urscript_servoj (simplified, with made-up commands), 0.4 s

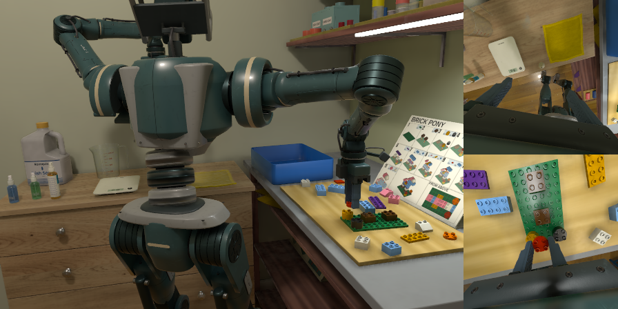R joints 76 121 -109 132 -107 63 77, 167 -460 76, -1 0 -100, -89 -46 1, 30. L joints -20 134 41 108 132 -88 41, 380 260 402, 0 0 -100, 0 -100 0, 110. Torso joints 446. Base. Camera -897 -471 465, 92 32 -23, 32 -95 -4
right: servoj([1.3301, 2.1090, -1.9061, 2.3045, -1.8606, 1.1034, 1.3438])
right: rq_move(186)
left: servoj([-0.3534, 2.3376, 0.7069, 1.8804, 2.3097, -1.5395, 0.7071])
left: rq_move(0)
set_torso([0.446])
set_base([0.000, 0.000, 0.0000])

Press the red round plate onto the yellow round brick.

right: servoj([1.3334, 2.0176, -1.9489, 2.2943, -1.9121, 1.0710, 1.4739])
right: rq_move(255)
left: servoj([-0.3534, 2.3368, 0.7064, 1.8808, 2.3092, -1.5391, 0.7068])
set_base([0.000, 0.000, -0.0002])
